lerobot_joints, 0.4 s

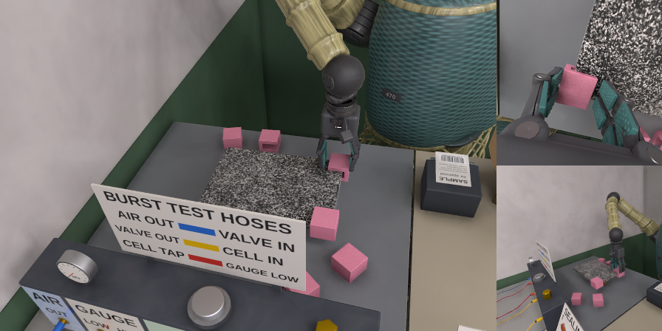R joints 139 15 56 121 -52 -56 47, 526 71 110, 0 0 -100, 53 -85 0, 59. Torso joints 490. Base. Camera 1156 547 806, -44 -60 -67, -75 66 -9
{"j1.pos": 138.8, "j2.pos": 15.3, "j3.pos": 55.7, "j4.pos": 121.2, "j5.pos": -52.0, "j6.pos": -56.3, "j7.pos": 47.3, "grip.pos": 52, "t1.pos": 490.1, "forward.pos": 0.0, "left.pos": 0.0, "turn_left.pos": 0.0}

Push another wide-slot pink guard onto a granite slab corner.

{"j1.pos": 138.7, "j2.pos": 15.4, "j3.pos": 55.4, "j4.pos": 120.7, "j5.pos": -52.1, "j6.pos": -56.5, "j7.pos": 46.8, "grip.pos": 52, "t1.pos": 490.1, "forward.pos": 0.0, "left.pos": 0.0, "turn_left.pos": 0.0}
